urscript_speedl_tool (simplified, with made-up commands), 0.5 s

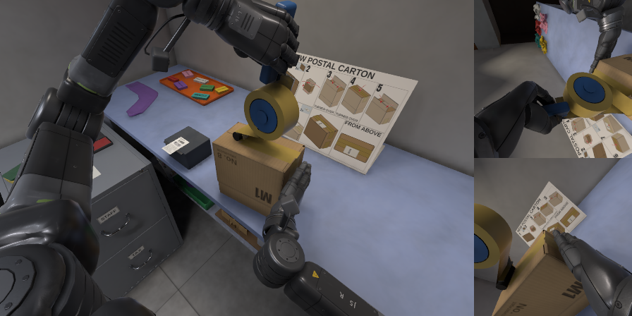R 68 412 387, -43 8 90, 90 16 41, 29, tips 56 104 74, 27 143 97, 4 153 102, -18 145 97, -41 125 83. L 63 164 427, 41 62 67, -79 -14 60, 14, tips 17 -32 124, 18 -62 126, 3 -59 125, -12 -52 121, -28 -59 109. Base. Head 35 40. Camera 1359, -2 68 73, 100 4 0

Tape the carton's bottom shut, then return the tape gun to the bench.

right: speedl(in_tool([0.000, 0.000, 0.000, 0.00, 0.00, 0.00]), a=5)
right: rq_move(178)
right: set_thumb([0.000, 0.000, 0.000])
right: set_index([0.000, 0.000, 0.000])
right: set_middle([0.000, 0.000, 0.000])
right: set_ring([0.000, 0.000, 0.000])
right: set_little([0.000, 0.000, 0.000])
left: speedl(in_tool([0.011, 0.101, 0.001, 0.01, -0.01, -0.01]), a=5)
left: rq_move(255)
left: set_thumb([0.003, 0.000, 0.001])
left: set_index([-0.001, -0.008, 0.006])
left: set_middle([0.000, 0.000, 0.000])
left: set_ring([0.000, 0.000, 0.000])
left: set_little([0.000, 0.000, 0.000])
set_base([0.000, 0.000, 0.000])
set_head([0.00, 0.00])
